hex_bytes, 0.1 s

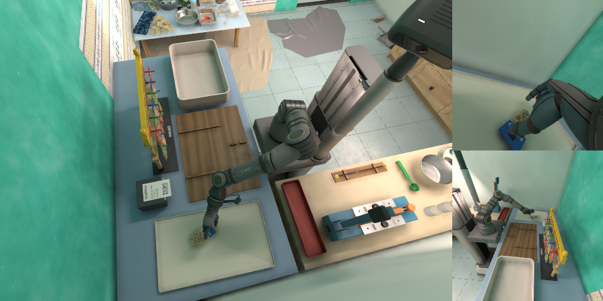R -31 930 101, 1 90 -43, -52 -36 -77, 36, tips 13 5 105, 13 71 105, 5 36 60. Base. Camera 1001, 3 90 44, 100 -3 0

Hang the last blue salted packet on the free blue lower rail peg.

7D581682781D78B684894800800800800800800800800800800800800
